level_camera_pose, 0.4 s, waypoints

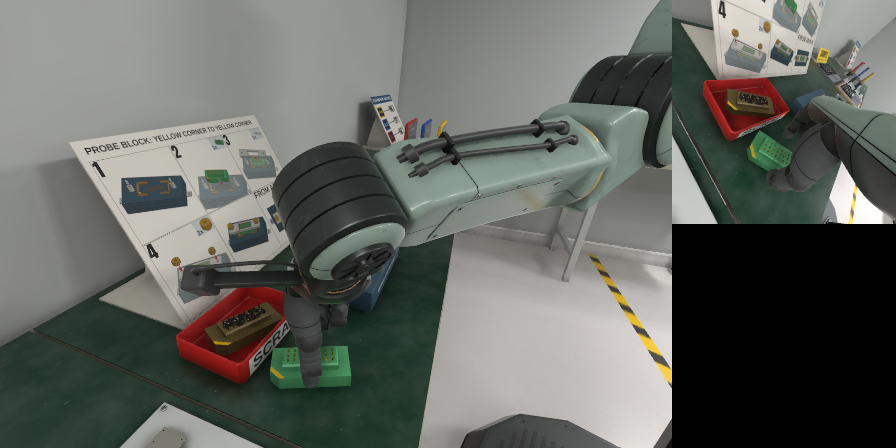R -24 309 320, 0 100 0, -7 0 100, 41, tips 19 15 149, 20 98 150, 8 53 89, -13 49 80. Camera 353, 1 40 91, 100 -3 0
R494577330500600500493500600041t500500500i500500500m500500500r500500500

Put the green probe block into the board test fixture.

R494582330500600500493500600032t500506500i500493500m500500499
